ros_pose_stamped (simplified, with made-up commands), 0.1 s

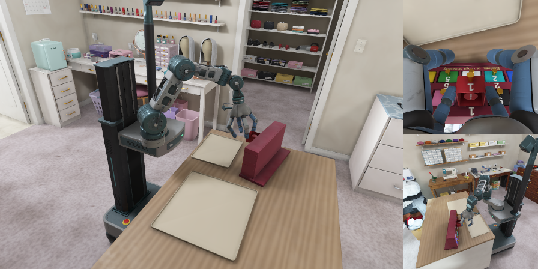R 517 143 130, 31 -6 -95, 80 55 22, 78, tips 0 -48 157, 48 0 157, 0 49 158, -49 0 157. Base. Camera 765 -961 744, -35 79 -50, 90 43 5
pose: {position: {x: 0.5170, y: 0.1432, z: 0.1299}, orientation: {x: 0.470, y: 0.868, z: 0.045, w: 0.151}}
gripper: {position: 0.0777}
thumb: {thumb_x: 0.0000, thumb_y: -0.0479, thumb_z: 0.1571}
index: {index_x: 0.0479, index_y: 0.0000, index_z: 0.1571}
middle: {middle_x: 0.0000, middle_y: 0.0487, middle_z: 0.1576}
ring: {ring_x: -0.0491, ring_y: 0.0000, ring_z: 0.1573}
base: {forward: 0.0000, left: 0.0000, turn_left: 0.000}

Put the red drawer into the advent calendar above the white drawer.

pose: {position: {x: 0.5214, y: 0.1424, z: 0.1265}, orientation: {x: 0.470, y: 0.868, z: 0.044, w: 0.156}}
gripper: {position: 0.0627}
thumb: {thumb_x: 0.0000, thumb_y: -0.0481, thumb_z: 0.1572}
index: {index_x: 0.0482, index_y: 0.0000, index_z: 0.1572}
middle: {middle_x: 0.0000, middle_y: 0.0321, middle_z: 0.1545}
ring: {ring_x: -0.0343, ring_y: 0.0000, ring_z: 0.1542}
